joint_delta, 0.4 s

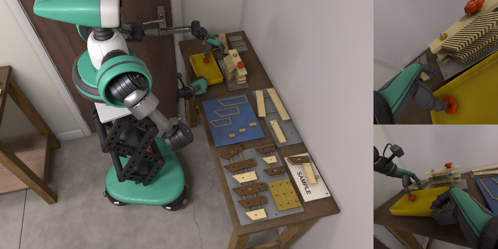R joints 30 33 -80 100 135 39 -28, 432 61 881, 32 78 -54, 95 -26 20, 0, tips 15 40 124, 24 53 125, 6 51 125, -10 43 56, -22 42 51. L joints 35 29 -35 80 31 -60 18, 591 197 890, -1 0 -100, -99 16 1, 77, tips 15 -1 124, 23 -92 126, 7 -92 125, -10 -40 66, -22 -39 60. Torso joints 363. Base. Camera -41 -978 2033, 20 55 -81, 92 -40 -4

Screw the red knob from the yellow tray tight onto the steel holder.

R500500500500499500501500t506532484i494479488m498481487r500500500l501499501 L493502500511495499508499t501499500i500500500m500500500r500500501l501500501 B500500500
